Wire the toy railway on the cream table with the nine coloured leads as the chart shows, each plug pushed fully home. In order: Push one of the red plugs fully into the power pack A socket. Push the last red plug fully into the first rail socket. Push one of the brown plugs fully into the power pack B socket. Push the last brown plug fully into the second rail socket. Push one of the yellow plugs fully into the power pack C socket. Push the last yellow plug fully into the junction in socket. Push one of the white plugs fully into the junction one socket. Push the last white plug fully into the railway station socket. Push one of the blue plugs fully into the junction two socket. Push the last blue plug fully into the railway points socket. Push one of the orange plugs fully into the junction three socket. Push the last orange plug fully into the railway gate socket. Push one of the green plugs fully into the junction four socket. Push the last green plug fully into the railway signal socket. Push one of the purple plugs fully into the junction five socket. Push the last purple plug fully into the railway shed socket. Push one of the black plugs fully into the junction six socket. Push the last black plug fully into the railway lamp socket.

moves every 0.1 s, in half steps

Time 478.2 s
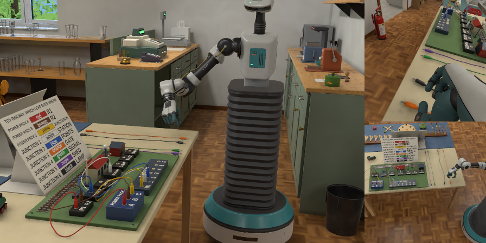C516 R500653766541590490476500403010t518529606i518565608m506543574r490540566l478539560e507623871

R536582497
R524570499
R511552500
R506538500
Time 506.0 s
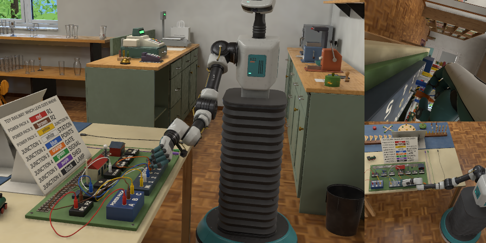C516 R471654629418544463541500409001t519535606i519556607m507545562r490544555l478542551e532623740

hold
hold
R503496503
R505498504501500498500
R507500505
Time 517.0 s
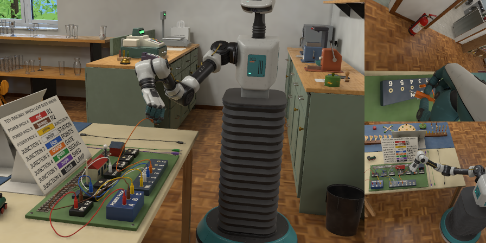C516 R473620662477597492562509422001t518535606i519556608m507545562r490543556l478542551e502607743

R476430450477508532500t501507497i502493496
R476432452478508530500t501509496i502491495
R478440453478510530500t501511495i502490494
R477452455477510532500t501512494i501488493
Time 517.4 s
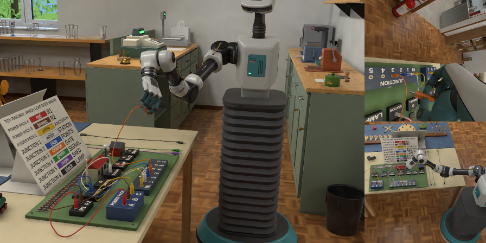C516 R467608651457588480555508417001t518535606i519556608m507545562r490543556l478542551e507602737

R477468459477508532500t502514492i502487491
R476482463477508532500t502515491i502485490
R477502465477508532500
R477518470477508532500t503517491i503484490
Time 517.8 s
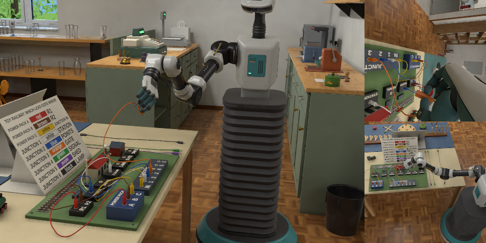C516 R461605643440574471550507413000t518535606i519555607m507545562r490543556l478542551e511605735

R477536476478508530500
R476552484475508531500
R472568500476508529500
R468578517478508528500
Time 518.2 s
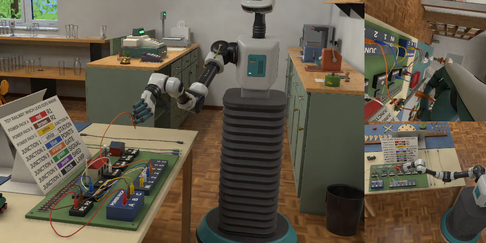C516 R454616640423553464543501410000t518536606i519556608m507545562r490543556l478542551e515615741

R465578546486506520500
R465572568491502512500
R466562581t502515492i503486491
R469562587t501510495i502490494
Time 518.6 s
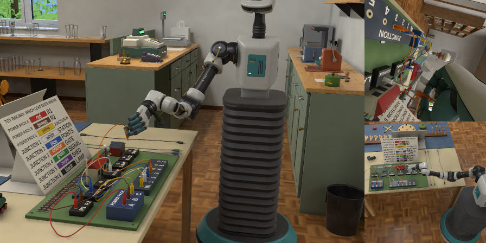C516 R446631653419545463541500409000t518536606i519556608m507545562r490543556l478542551e511626758

R471562587t501507497i501492496
R472564584
R474564572
R480562557t501508496
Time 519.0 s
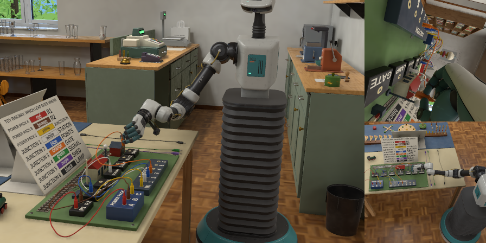C516 R441645669419545463541499409000t518535606i519556608m507545562r490543556l478542551e504631777

R488556536
R495546518
R500524504
hold
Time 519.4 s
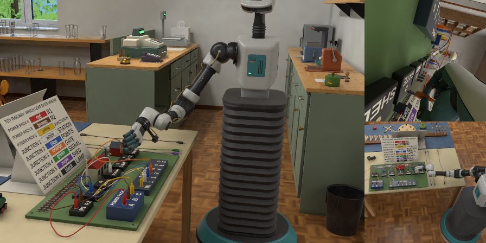C516 R439653672419545463541500409000t518535606i519556608m507545562r490543556l478542551e505632781

hold
hold
R509498505
R514498508
R512500507
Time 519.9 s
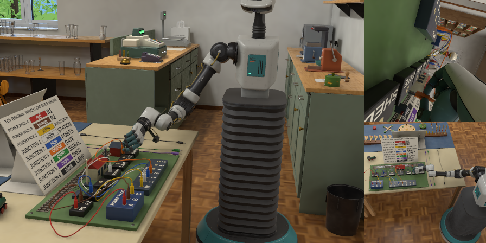C516 R441653673419545463541500409000t518535606i519556608m507545562r490543556l478542551e505632782

hold
hold
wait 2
R500494500
R499494497
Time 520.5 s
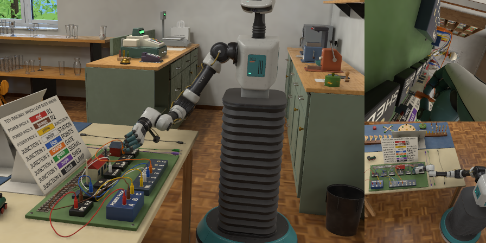C516 R441654673419545463541500409000t518535606i519556608m507545562r490543556l478542551e505633783

R499496497
R502500501
R503504503
R503504503
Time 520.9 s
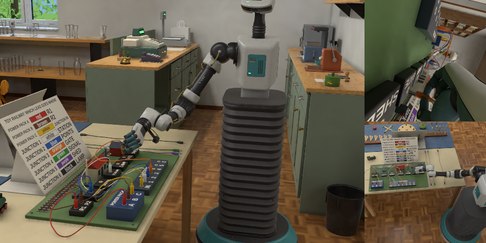C516 R440654673419545463541500409000t518535606i519556608m507545562r490543556l478542551e506633782

hold
R502498501
hold
hold
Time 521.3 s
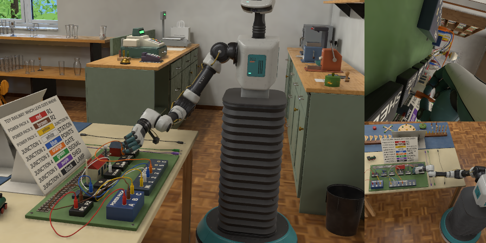C516 R440655673419545463541500409000t518535606i519556608m507545562r490543556l478542551e506633782

R505498504
R507500505499500502500
R507502505
R507502505
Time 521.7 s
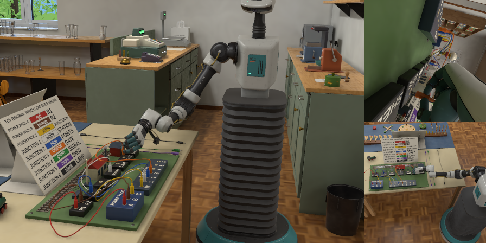C516 R441655673418544463541500409000t517535606i518556608m507545562r490543556l478542551e506633782

R505502504t502509496i502490494
R503504503t502511495i502489493
R501508503t502513493i503487491
R501510503t503514492i503485490
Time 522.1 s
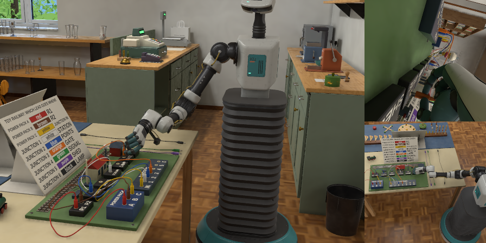C516 R442656673418544462541499409000t517535606i521556609m507545562r490543556l478542551e507633783

Rt503516491i501483488
hold
hold
R501506503
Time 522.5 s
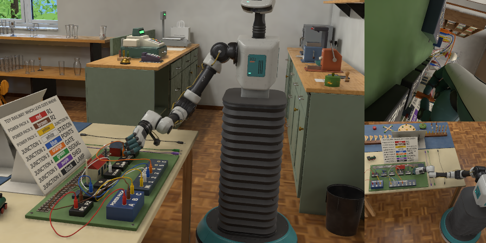C516 R441657673418544463541500409000t517535606i519556608m507545562r490543556l478542551e507634783

R500510504501500498500
R502512505
R502516505
R500518504
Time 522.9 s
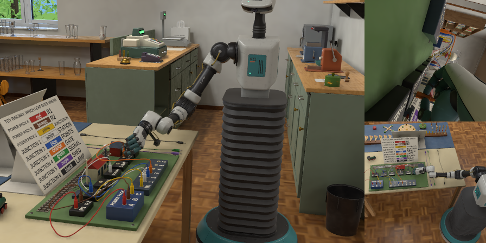C516 R442657673419544462542499409000t516535606i519556608m507545562r490543556l478542551e507634783

R500520504
R500522506503502499500
R500524506
hold
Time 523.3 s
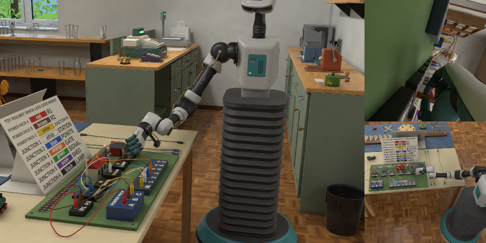C516 R441659673418544462541499409000t516536606i519556608m507545562r490543556l478542551e507634782

hold
R501504503t504512494i503487492
R500492500505502498500t502504498i501495497
R500490500t500499500i500501500
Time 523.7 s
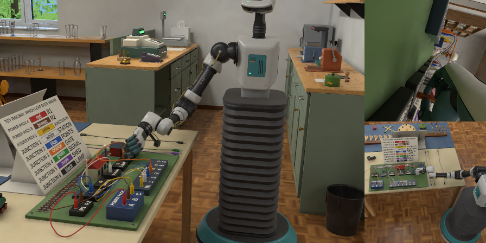C516 R441658673419545463541500409000t516535606i518556608m507545562r490543556l478542551e507634782

R500492500503500499500t500496501i500503500
Rt499495501i499505500
R504490501t500492501i499510500m500499505r500498504l500500503
R520486510t501495500i499508499m500498507l500499503
